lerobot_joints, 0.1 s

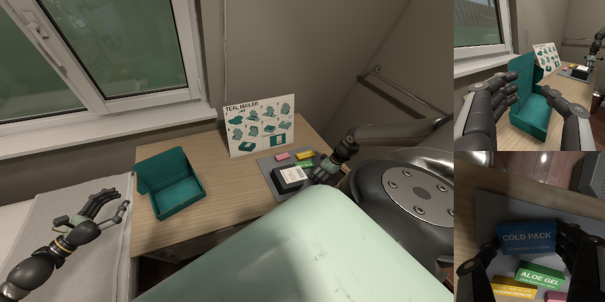R joints 85 94 -136 82 -39 7 -14, 230 -680 29, 0 -1 -100, -8 100 -1, 91, tips 0 -58 145, 23 51 146, 0 51 147, -23 51 147. L joints 35 76 -84 112 18 30 141, 472 177 256, 46 -88 -8, -89 -46 -7, 38, tips 0 29 145, 23 -28 147, 0 -27 146, -23 -27 147. Torso joints 840. Base. Head -30 52. Camera 118 -39 779, 53 -31 -79, -50 -87 0
{"right_j1.pos": 84.8, "right_j2.pos": 94.3, "right_j3.pos": -136.1, "right_j4.pos": 81.7, "right_j5.pos": -38.7, "right_j6.pos": 6.6, "right_j7.pos": -14.3, "right_grip.pos": 73, "right_thumb_x.pos": 0.0, "right_thumb_y.pos": -58.4, "right_thumb_z.pos": 145.2, "right_index_x.pos": 23.0, "right_index_y.pos": 50.9, "right_index_z.pos": 146.4, "right_middle_x.pos": 0.0, "right_middle_y.pos": 50.7, "right_middle_z.pos": 146.8, "right_ring_x.pos": -23.0, "right_ring_y.pos": 50.7, "right_ring_z.pos": 146.7, "left_j1.pos": 35.3, "left_j2.pos": 76.2, "left_j3.pos": -83.7, "left_j4.pos": 112.3, "left_j5.pos": 18.2, "left_j6.pos": 30.4, "left_j7.pos": 140.6, "left_grip.pos": 30, "left_thumb_x.pos": 0.0, "left_thumb_y.pos": 29.0, "left_thumb_z.pos": 145.0, "left_index_x.pos": 23.0, "left_index_y.pos": -27.6, "left_index_z.pos": 146.8, "left_middle_x.pos": 0.0, "left_middle_y.pos": -26.9, "left_middle_z.pos": 146.3, "left_ring_x.pos": -23.0, "left_ring_y.pos": -27.1, "left_ring_z.pos": 146.8, "t1.pos": 839.6, "forward.pos": 0.0, "left.pos": 0.0, "turn_left.pos": 0.0, "pan.pos": -29.9, "tilt.pos": 52.0}

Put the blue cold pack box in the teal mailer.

{"right_j1.pos": 84.8, "right_j2.pos": 94.3, "right_j3.pos": -136.1, "right_j4.pos": 81.7, "right_j5.pos": -38.7, "right_j6.pos": 6.6, "right_j7.pos": -14.3, "right_grip.pos": 75, "right_thumb_x.pos": 0.0, "right_thumb_y.pos": -58.4, "right_thumb_z.pos": 146.2, "right_index_x.pos": 23.0, "right_index_y.pos": 49.9, "right_index_z.pos": 146.4, "right_middle_x.pos": 0.0, "right_middle_y.pos": 52.7, "right_middle_z.pos": 146.9, "right_ring_x.pos": -23.0, "right_ring_y.pos": 51.7, "right_ring_z.pos": 146.7, "left_j1.pos": 35.3, "left_j2.pos": 76.2, "left_j3.pos": -83.7, "left_j4.pos": 112.3, "left_j5.pos": 18.2, "left_j6.pos": 30.4, "left_j7.pos": 140.6, "left_grip.pos": 30, "left_thumb_x.pos": 0.0, "left_thumb_y.pos": 29.2, "left_thumb_z.pos": 145.1, "left_index_x.pos": 23.0, "left_index_y.pos": -27.8, "left_index_z.pos": 146.1, "left_middle_x.pos": 0.0, "left_middle_y.pos": -27.0, "left_middle_z.pos": 146.2, "left_ring_x.pos": -23.0, "left_ring_y.pos": -27.0, "left_ring_z.pos": 146.7, "t1.pos": 839.6, "forward.pos": 0.0, "left.pos": -0.1, "turn_left.pos": 0.0, "pan.pos": -29.9, "tilt.pos": 52.0}
